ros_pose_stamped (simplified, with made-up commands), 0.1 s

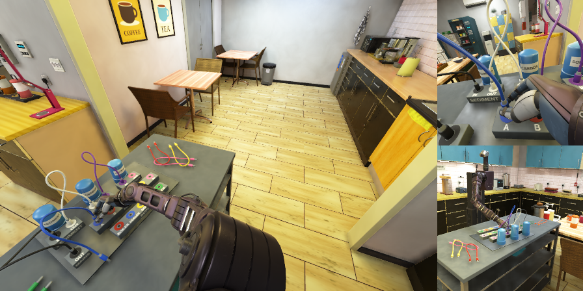R 596 -350 65, 40 66 -64, 86 -51 1, 3, tips 15 29 105, 15 50 106, 5 38 53, -9 36 47, -19 35 42. Base. Head -78 37. Camera 68 -88 684, 16 -78 -60, -98 -20 0
pose: {position: {x: 0.5965, y: -0.3502, z: 0.0651}, orientation: {x: -0.785, y: -0.448, z: -0.373, w: 0.207}}
gripper: {position: 0.0025}
thumb: {thumb_x: 0.0148, thumb_y: 0.0286, thumb_z: 0.1050}
index: {index_x: 0.0149, index_y: 0.0499, index_z: 0.1060}
middle: {middle_x: 0.0054, middle_y: 0.0376, middle_z: 0.0528}
ring: {ring_x: -0.0089, ring_y: 0.0360, ring_z: 0.0469}
little: {little_x: -0.0187, little_y: 0.0353, little_z: 0.0422}
base: {forward: 0.0000, left: 0.0000, turn_left: 0.000}
head: {pan: -1.365, tilt: 0.647}

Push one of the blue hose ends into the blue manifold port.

pose: {position: {x: 0.5961, y: -0.3501, z: 0.0635}, orientation: {x: -0.786, y: -0.449, z: -0.371, w: 0.206}}
gripper: {position: 0.0000}
thumb: {thumb_x: 0.0158, thumb_y: 0.0496, thumb_z: 0.0970}
index: {index_x: 0.0169, index_y: 0.0299, index_z: 0.0980}
ring: {ring_x: -0.0091, ring_y: 0.0361, ring_z: 0.0468}
little: {little_x: -0.0184, little_y: 0.0353, little_z: 0.0421}
base: {forward: 0.0000, left: -0.0002, turn_left: 0.000}
